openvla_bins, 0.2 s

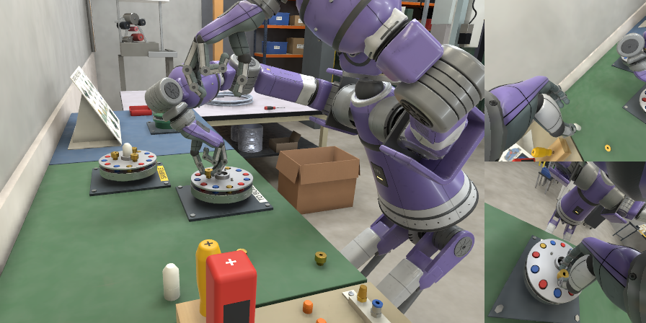R -88 22 949, -3 94 35, 100 0 8, 13, tips 15 33 124, 24 61 125, 6 59 125, -10 43 55. L -38 -122 607, -2 94 34, 99 -2 10, 44, tips 15 -17 124, 24 -77 126, 6 -76 125, -10 -40 66. Base. Camera 436, 2 -94 -34

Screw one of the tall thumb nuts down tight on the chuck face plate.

129 128 128 126 206 157 0 128 131 126 128 126 127 128 126 128 128 128 128 128 128 128 128 128 128 118 128 128 128 128 128 128 128 128 128 128 128 128 128 128 128
